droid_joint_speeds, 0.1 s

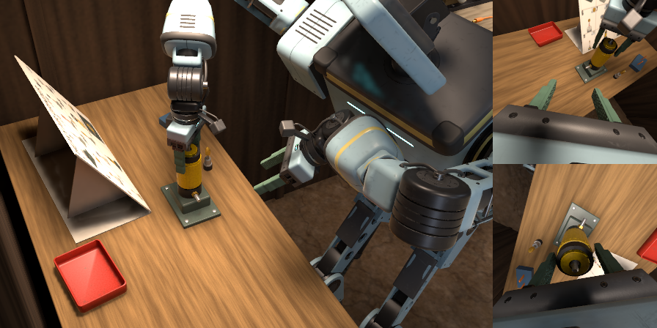R joints -7 128 17 127 -74 55 108, 394 -334 154, 0 -1 -100, 86 51 0, 72. L joints 136 5 -102 131 50 -63 -88, 344 -124 227, 45 -55 -70, -78 -63 -1, 68. Torso joints 414. Base. Camera 956 511 1078, -48 -55 -68, -77 63 4

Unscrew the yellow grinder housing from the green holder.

[0.02, 0.00, -0.03, 0.01, 0.01, -0.02, 0.22, 0.71, 0.00, 0.00, 0.00, 0.00, 0.00, 0.00, 0.00, 0.38, 0.000, 0.000, 0.000, 0.00]
